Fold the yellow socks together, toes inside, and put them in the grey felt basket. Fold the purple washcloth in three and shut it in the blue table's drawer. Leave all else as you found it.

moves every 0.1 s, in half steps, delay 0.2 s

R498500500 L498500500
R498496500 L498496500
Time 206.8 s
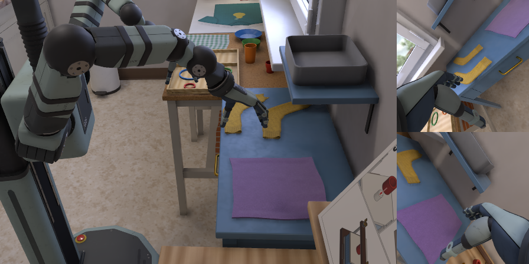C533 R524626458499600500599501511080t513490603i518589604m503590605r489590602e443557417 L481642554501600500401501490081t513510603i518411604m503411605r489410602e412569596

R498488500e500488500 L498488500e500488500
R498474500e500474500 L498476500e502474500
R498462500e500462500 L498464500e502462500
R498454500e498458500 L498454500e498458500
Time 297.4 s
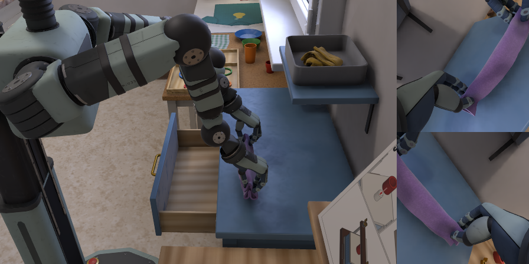C533 R525668451497600500600503499008t513522605i516543605m503543606r489539602e494556423 L528666499497600501402496521010t513474605i518451606m504451605r489455603e469599559

R429502557499500504500e486510548 L429500555501500506500e442492554
R429502557499500504500e497526530 L427500557r500502500e437490551
R429502557501500506500e501536521 L429500555501500504500e435486548
R429502555e501542523 L430500553501500506500e434482544
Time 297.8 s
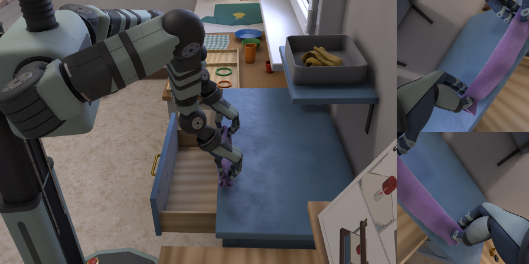C533 R509668463493600500600507499008t513522605i516542605m503543606r489539602e492559432 L512666512493600501402493521010t513474605i518451606m504451605r489455603e456596571

R432508554501500506500i501489496e500552525 L432504552503500507500r500502499e435484538
R439516549500500508500e495550528 L439514549502500509500
R454536536500500510500e494548525 L454534536501500513500
R472560524501500515500t501521494e503562507 L470558522503500515500
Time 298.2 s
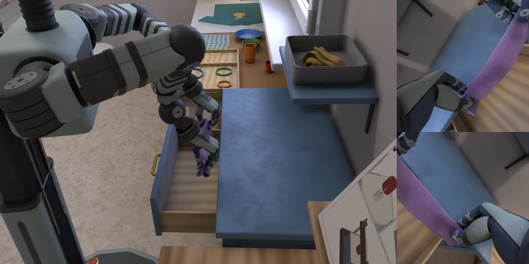C533 R495669475488599500599512499008t513522605i518541605m503542606r489539602e491569438 L498667523488599503403488521010t513474605i517452605m504451605r489456603e442593580

R484576515502500519500i498490496m500494497e508576485 L485574513504500517500
R492584508502500519500e503576486 L490582508506500518500
R493584504501498515500t501522494m501494497e499574485 L491584504505500515500
R493580504502498509500e493578486 L493582504502500511500
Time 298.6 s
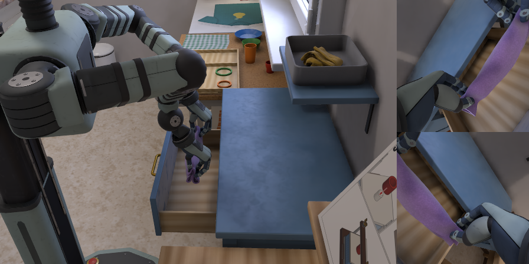C533 R490684479475597500597525498007t513521605i518540605m503542606r489539602e492584438 L493682527476597505405475520010t513474605i517452605m504452605r489456603e443598578

R496578501501500504500 L496578501501500504500
R500576498e481564502 L498576500
R500572500e481564495 L499572498
R499570498e478560497 L499570498
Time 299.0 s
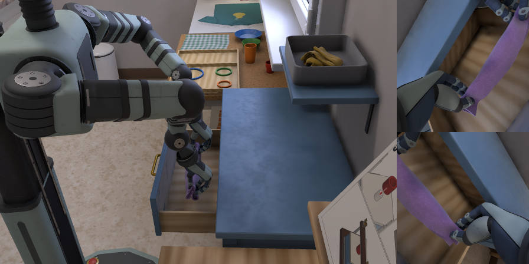C533 R489702480471596500596529499007t514522606i518541605m504542606r489539602e489599436 L492700528471595506407470520010t513474605i517452605m504452605r489456603e446606574

R499560498e478550497 L498560500
R498550500e479544495 L498550500
R500536498t500517495i499496498m499499499r500504501e485532494 L498534500t500488496i500505498m500499499r500497500
R500522498t499502499i500512502m499514501r499515502 L499522498t499503500i500491501m500488501r500486501
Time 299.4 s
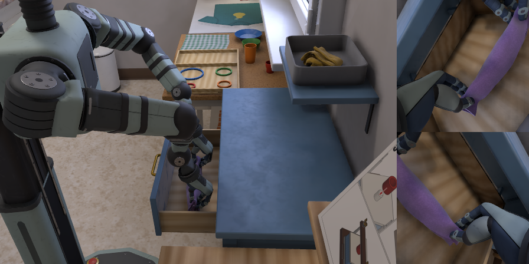C533 R489715480470596500596530499007t514522606i518541605m504542606r489539602e484611436 L492714528471595506407470520010t513474605i517452605m504452605r489456603e448613569

R498510500t499488499i500528501m499523500r499527502 L498512500t499516500i500479501m500482501r500477500
Rt499484499i500530500m500524499r500528499 Lt499520500i500481500m500480500r500476499
Rt500484499i500523498m500517499r501519498 L499500498t500518499i500483498m500486499r501484499
Rt500492499m500511499r501510498 Lt500509500i500492499r501492499
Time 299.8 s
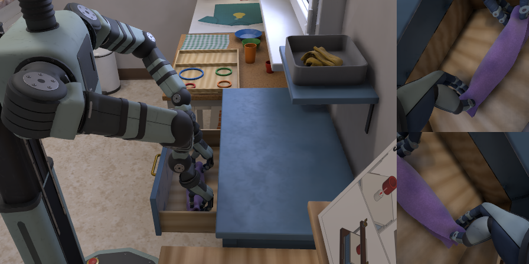C533 R489719480471596500596529499036t513514605i518562607m503562606r488563604e483614436 L492717528471595506407470520038t512486605i518435606m503435606r489435603e448614568

R500500498t500497500i500503499 Lt500503500m500497500
hold
hold
hold
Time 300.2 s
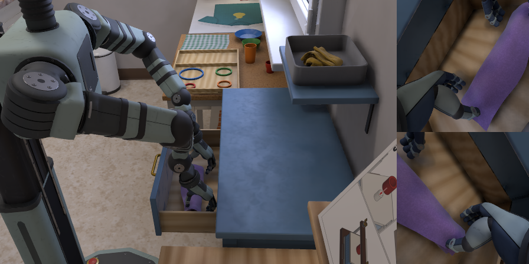C533 R489719480471596500596529499055t512505605i518572605m503573605r489573602e483614436 L492717528471595506407470520055t512494605i518427605m503427605r490427602e448615568

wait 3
R499502498
hold
hold
R498486500 L498486500
R498468500 L498470500
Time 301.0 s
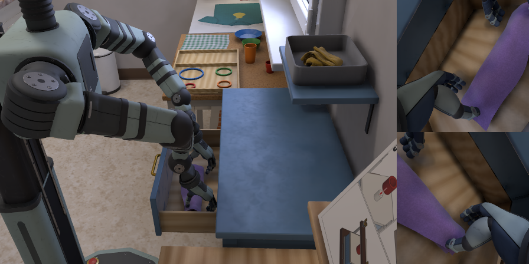C533 R489719480471596500596529499055t512505605i518572605m503573605r489573602e483614436 L492717528471595506407470520054t512494605i518427605m503427605r490427602e448614568

R498444500 L500450500
R497426497 L500432498i500502500m500502500r500502500
R496414499 L499420498500502498500t500496500i500505500m500505500r500505500e483462527
R496412501500500498500 L496418499499502496500t500493500i500508500m500508500r500508500
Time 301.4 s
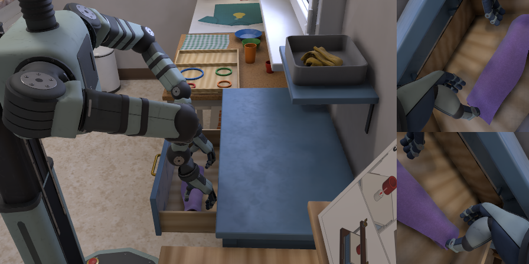C533 R489707480471596501596529499055t512505605i518572605m503573605r489573602e488606434 L492706528471596506407470520054t512494605i518427605m503427605r490428602e447608572

R492406500499500494500 L489414502496502489500t500490500i500510500m500510500r500510500
R490404498498500489500 L485412505496506483500t500490500i500511500m500511500r500511500
R494406492499500487500e511428513 L472418504493508478500t500490500i500511500m500512500r500512500
R500414484499500487500e506410520 L458432502491508475500t500490500i500508500m500510500r500505500
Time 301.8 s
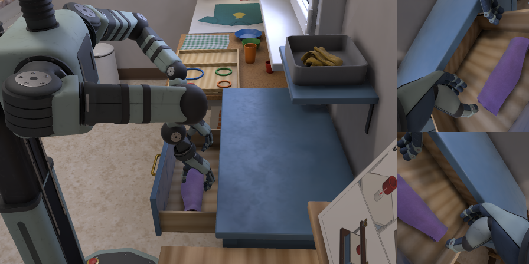C533 R488686480476597501597524499055t512505605i518572605m503573605r489573602e492593433 L491687529479598505405479523034t512485605i518438605m503438605r490438602e439599579

R510432465499500487500e504406511 L433458498490512475500i500506500m500505500r500505500
R522448450499500487500e506424491 L409480495490514475500t500495500i500504500m500503500r500503500
R531458439499500487500e506430477 L397494494488514472500t500498499
R534462436501500488500e505438470 L392500495489514471500t501493498i500505499m500503499
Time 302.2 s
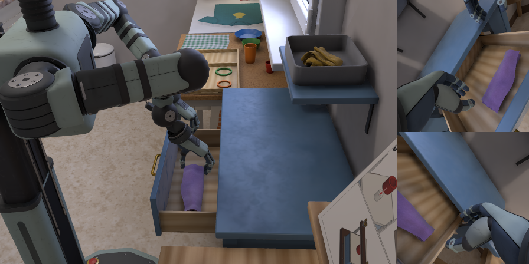C533 R491671473485599500599515499055t512505605i518572605m503573605r489573602e493575434 L477677528498600499405498532016t512476605i518447606m503447605r490446602e420589585

R532464436498502489500 L391502499489514471500t500498500i500501500m500501500
R531462438498500489500e503450462 L393504499490514473500
R533466440501500488500e498446467 L398510496490514473500
R532468442500500490500 L409520493491512477500i500499500
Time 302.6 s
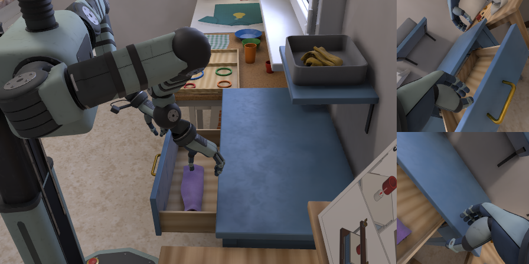C533 R499662460494600500600506499055t512505605i518572605m503573605r489573602e494562427 L455677527518598490411521541011t513473604i518449605m503449605r490448602e409585586

R532474452499500494500 L433542488494508484500
R532482458 L459564484496506491500
R531488464 L478578480
R530492468 L488584481e511584470
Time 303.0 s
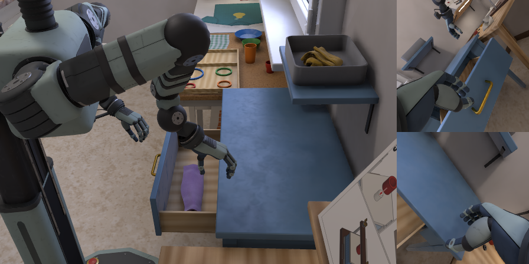C533 R506657450500600500600500499055t512505605i518572605m503573605r489573602e494556419 L441683526530594484418534546012t513473605i518449605m503449605r490448602e410593585

R530490470 L492584482e504578466
R527490472 L492578482
R522494478 L494562484
R514496485 L494540490
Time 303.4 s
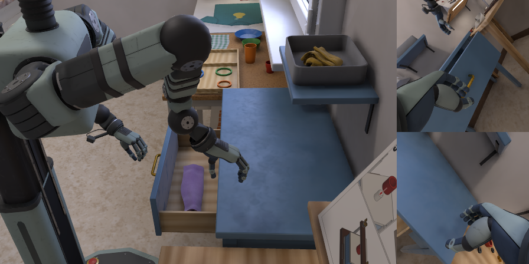C533 R513655443500600500600500499055t512505605i518572605m503573605r489573602e495553408 L439701522530594483418535546012t513473605i518449605m503449605r490448602e413612578

L497520497
R500500498500500498500
hold
hold
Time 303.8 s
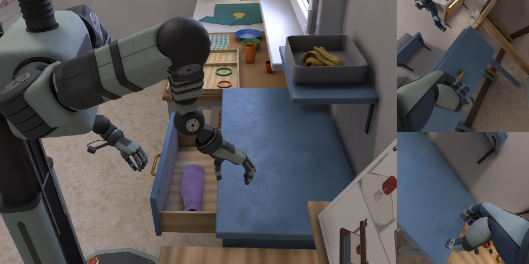C533 R516654441500600500600500499055t512505605i518572605m503573605r489573602e494552403 L438709520530594483418534546012t513473605i518449605m503449605r490448602e413620573

L505500497
L513500497
L525500498
L537502499
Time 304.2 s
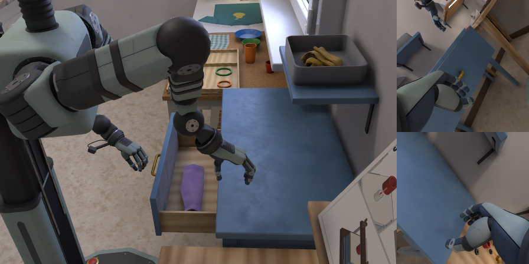C533 R516654441500600500600500499055t512505605i518572605m503573605r489573602e494552403 L440709520530594483418534546012t513473605i518449605m503449605r490448602e414620573

L550502496
L563500494
L579500496
L583502495m500499500r499494502e526492502
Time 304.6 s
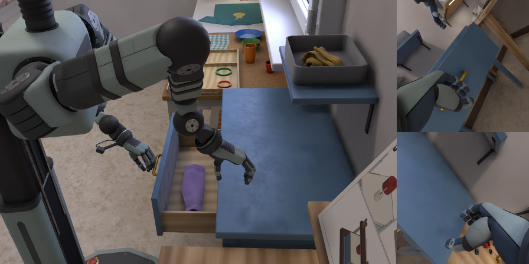C533 R515654441500600500600500499055t512505605i518572605m503573605r489573602e494552403 L450709519530594483418534546012t513473605i518449605m504449605r491453601e418619574

L585502496r498493502
L583502495r498492502
L585502496r498492502
L583500495r498492502
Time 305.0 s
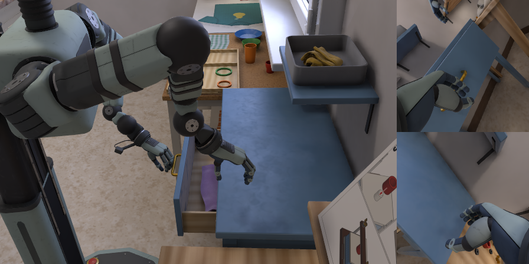C533 R516654441500600500600500499055t512505605i518572605m503573605r489573602e494552403 L467709518530594483418534546012t513473605i518449605m503448605r490451601e425618574

L583500495r498492502
L581500497r498492502
L571500496e527502492
L558500497r499493502e518502492
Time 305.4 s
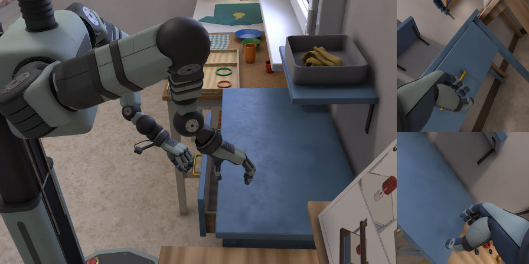C533 R516654441500600500600500499055t512505605i518572605m503573605r489573602e494552403 L483709517530594483418534546012t513473605i518449605m503448605r489449602e433618572

L546500499
L535500498
L525500500
L518500500
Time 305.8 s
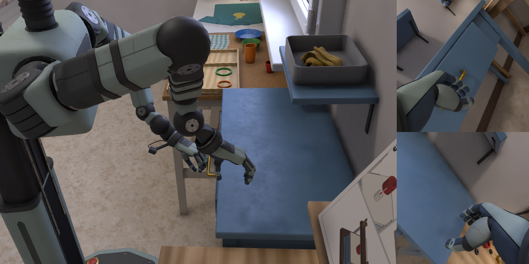C533 R516654441500600500600500499055t512505605i518572605m503573605r489573602e494552403 L493709517530594483418534546012t513473605i518449605m503448605r489447603e436618571

L512500501
Lr499496501
hold
hold
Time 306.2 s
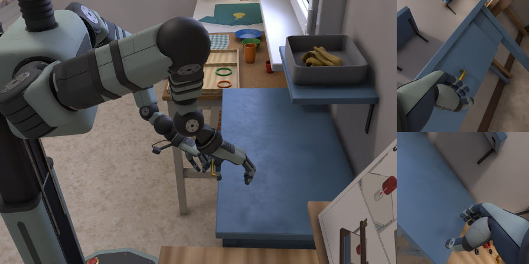C533 R516654441500600500600500499055t512505605i518572605m503573605r489573602e494552403 L495709517530594483418534546012t513473605i518449605m503448605r489447603e437618570

L504500499r499497500
L506500499
L508500500
L508500500
L508500500
hold
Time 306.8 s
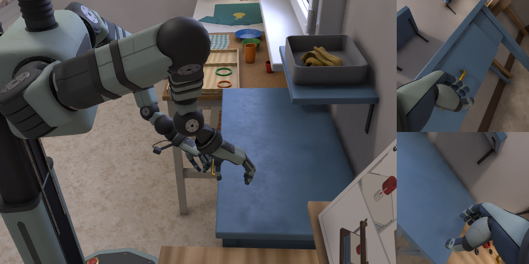C533 R516654441500600500600500499055t512505605i518572605m503573605r489573602e494552403 L496709517530594483418534546012t513473605i518449605m503448605r490448602e437619570

L508500500
hold
L508500500
L508500500
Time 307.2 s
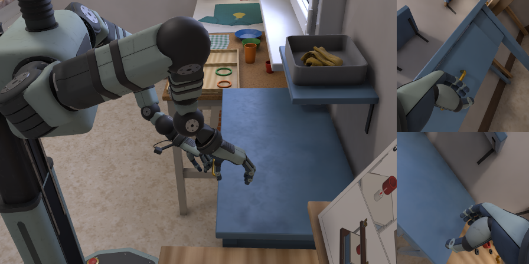C533 R516654441500600500600500499055t512505605i518572605m503573605r489573602e494552403 L496709516530594483418534546012t513473605i518449605m503448605r489448602e438619570

L508500500
Lr499495502
L508500500
hold
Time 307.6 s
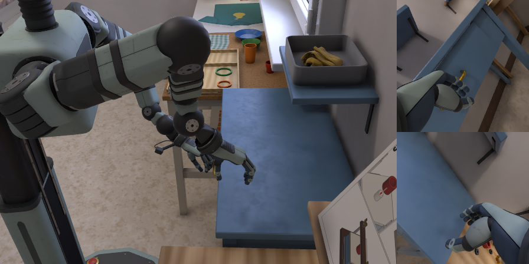C533 R516654441500600500600500499055t512505605i518572605m503573605r489573602e494552403 L497709516530594483418534546012t513473605i518449605m503448605r489448602e438619570

L508500500
L508500500
L508502500
L508502500
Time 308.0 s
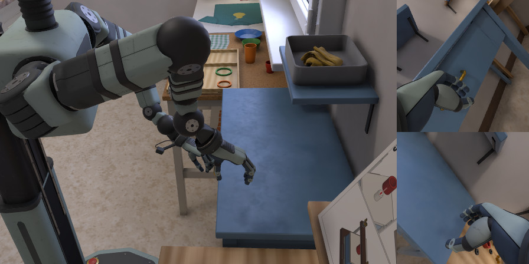C533 R516654441500600500600500499055t512505605i518572605m503573605r489573602e494552403 L498709516530594483418534546012t513473605i518449605m503448605r489448603e439619569

L508500500r499495501
L510500500
Lr499494501
L510502500
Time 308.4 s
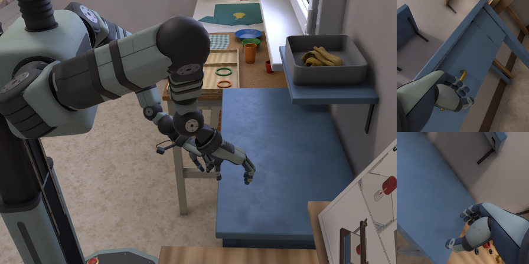C533 R516654441500600500600500499055t512505605i518572605m503573605r489573602e494552403 L498709516530594483418534546012t513473605i518449605m503448605r490450602e439619569

L512502501r499492501
L512502501r498491502
L512502501500502500500r498490502
L500502500500500500500r498489503
Lr498488503
Lr498489502
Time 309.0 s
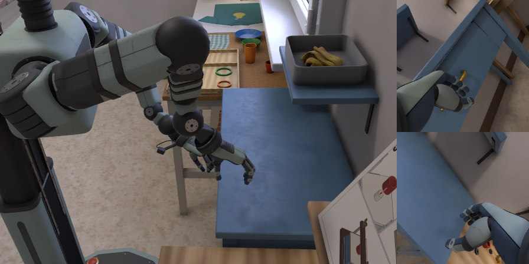C533 R515654441500600500600500499055t512505605i518572605m503573605r489573602e494552403 L499709516530594483418535546012t513473605i518449605m503448605r490452601e439619569

Lr498490502
hold
hold
L495496503
L483494504
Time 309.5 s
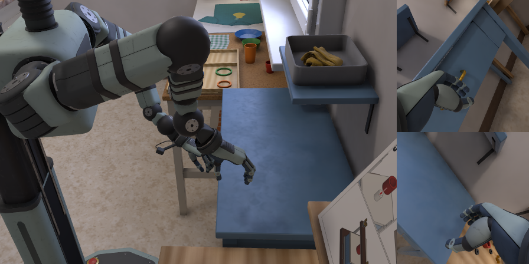C533 R516654441500600500600500499055t512505605i518572605m503573605r489573602e494552403 L498709516530594483418534546012t513473605i518449605m503448605r489448602e439619569

L464490506r499494501
L444484509501500502500t500501500i500499500m500499500r500501499
L440470512504498509500t500504500i500495500m500496500r501502499
L446456512506494516500t500508500i500492500m500492500r502500499
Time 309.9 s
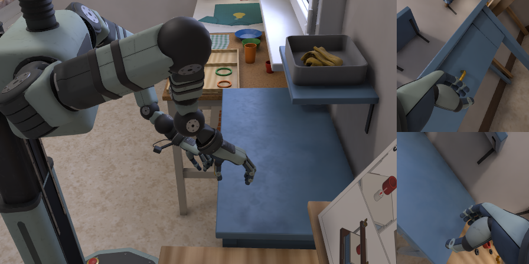C533 R516654441500600500600500499055t512505605i518572605m503573605r489573602e494552403 L493707517530594484418534546012t513473605i518448605m503448605r488439604e435616572

L454444512511492521500t500510500i500490500m500490500r501495499
L458436513512490526500t500512500i500489500m500489500r501492499
L469446509509492521500t500512500i500489500m500489500r500490500
L478464505506494516500i500492500m500492500r500492500
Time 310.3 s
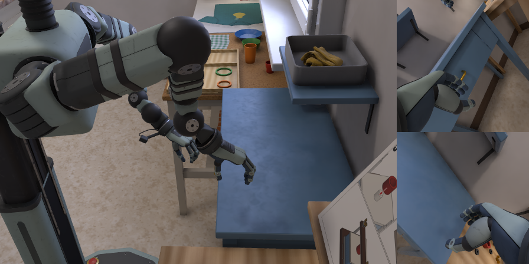C533 R516654441500600500600500499055t512505605i518572605m503573605r489573602e494552403 L481697521518598491412520543029t513481605i518440605m503439605r489438602e429603580

L489482504i500495500m500495500
L496494499501500502500
hold
hold
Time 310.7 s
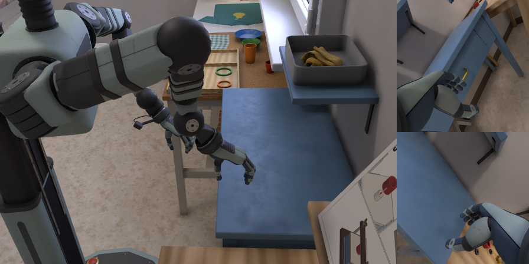C533 R516654441500600500600500499055t512505605i518572605m503573605r489573602e494552403 L477690522509600496409510540049t512491605i518430605m503430605r489429602e427598582

hold
hold
hold
hold
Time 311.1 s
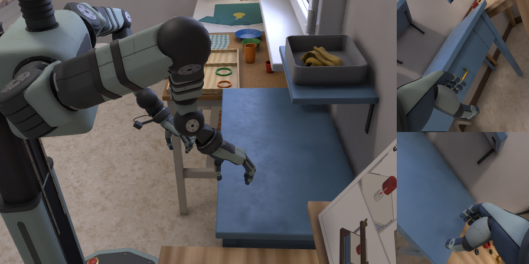C533 R516654441500600500600500499055t512505605i518572605m503573605r489573602e494552403 L477690522509600496409510541050t513492605i518430605m503429605r489429602e427598582

hold
hold
hold
hold
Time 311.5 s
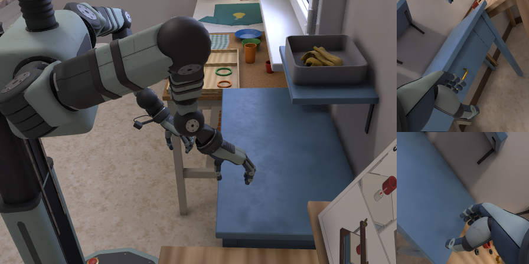C533 R516654441500600500600500499055t512505605i518572605m503573605r489573602e494552403 L477690522509600496409510541050t513492605i518430605m503429605r489429602e427598582

done
